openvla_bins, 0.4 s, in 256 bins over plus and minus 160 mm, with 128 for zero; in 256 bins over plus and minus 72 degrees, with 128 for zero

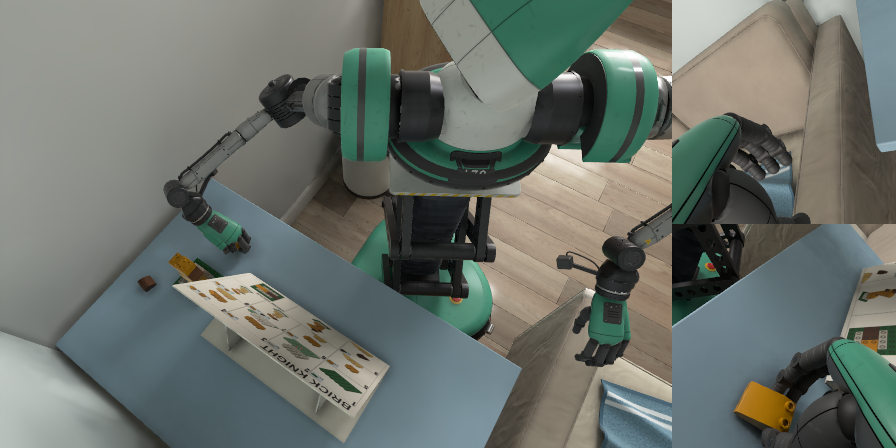R -265 50 1165, 2 47 88, 89 39 -23, 26, tips 15 25 124, 24 66 125, 6 66 125, -10 43 56, -22 41 51. L 520 253 936, 0 60 80, 14 -79 59, 46, tips 15 -17 124, 21 -77 125, 4 -78 125, -12 -78 122, -27 -80 109. Base. Camera 1782, -4 -46 -89

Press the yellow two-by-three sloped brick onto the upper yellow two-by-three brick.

128 127 126 128 128 128 29 128 128 128 128 128 128 128 128 128 128 128 128 128 128 128 128 128 128 128 128 128 122 128 128 128 128 128 128 128 128 128 128 128 128 128 128 128 128 128 128
